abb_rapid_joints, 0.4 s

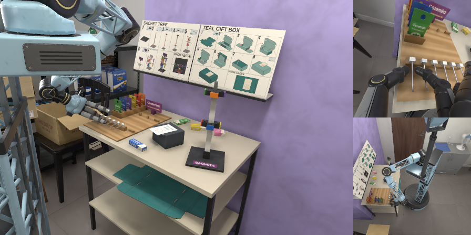R joints -53 96 47 105 49 -97 51, 206 576 42, 74 19 -65, 44 -86 25, 12, tips 0 -19 176, 30 125 157, 0 16 178, -30 122 159. Torso joints 730. Base. Camera 111 -694 552, 39 84 -37, 92 -39 7
MoveAbsJ [-52.9,96.4,46.6,104.8,48.8,-96.8,50.5], vmax, fine, tool0;
g_MoveTo 11.8;
Set_thumb [0.0,-18.8,175.8];
Set_index [30.3,124.5,156.8];
Set_middle [0.0,16.3,178.0];
Set_ring [-30.3,122.3,159.2];
Set_torso [730.3];
Set_base [0.0,0.0,0.0];

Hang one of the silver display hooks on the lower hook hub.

g_MoveTo 0.0;
Set_thumb [0.0,-11.1,175.8];
Set_index [30.3,124.8,157.6];
Set_middle [0.0,8.5,178.1];
Set_ring [-30.3,124.3,157.2];
